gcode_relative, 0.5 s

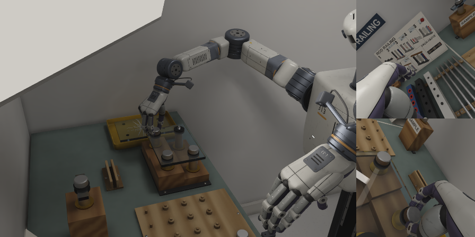R 552 -368 922, 0 0 -100, 82 57 0, 26, tips 14 25 124, 24 67 126, 6 66 125, -10 41 57, -22 42 51. L 460 305 1135, 0 0 -100, -100 0 0, 96, tips 15 12 123, 21 -106 124, 4 -106 125, -13 -107 122, -28 -104 102. Base. Camera 798 692 1596, -26 -83 -50, -96 30 0

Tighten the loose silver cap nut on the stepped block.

T1 G91 G1 X0.6 Y0.0 Z-0.2 A0.2 B0.3 C-44.2 S11.4
T1 M100 (ring) -0.3 1.2 -0.5
